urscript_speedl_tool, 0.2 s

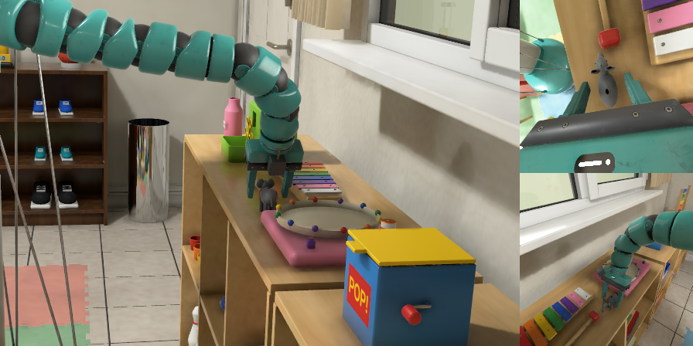R 36 476 1739, -9 91 42, 98 0 20, 62. Camera 523, 1 24 97, 100 -4 0

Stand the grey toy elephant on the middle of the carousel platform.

speedl(in_tool([-0.001, 0.001, 0.051, 0.00, 0.00, 0.00]), a=5)
rq_move(111)
